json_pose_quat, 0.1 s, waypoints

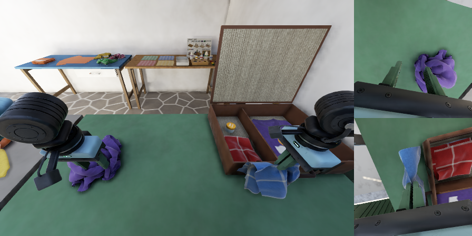R 349 -326 1023, 0 1 -100, 100 1 0, 3. L 347 251 1030, 9 0 -100, -1 100 0, 50. Base. Head 0 41. Camera 168 0 1378, 75 0 -66, 0 -100 0
{"right": {"position": [0.349, -0.326, 1.023], "rotation": [0.003, -0.703, -0.711, -0.002], "gripper": 0.003}, "left": {"position": [0.347, 0.251, 1.030], "rotation": [0.043, -0.004, 0.999, 0.001], "gripper": 0.050}, "base": [0.000, 0.000, 0.000], "head": [-0.001, 0.722]}

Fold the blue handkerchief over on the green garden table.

{"right": {"position": [0.348, -0.326, 1.023], "rotation": [0.005, -0.699, -0.715, 0.002], "gripper": 0.001}, "left": {"position": [0.347, 0.252, 1.030]}, "base": [-0.001, 0.000, 0.000], "head": [-0.001, 0.739]}
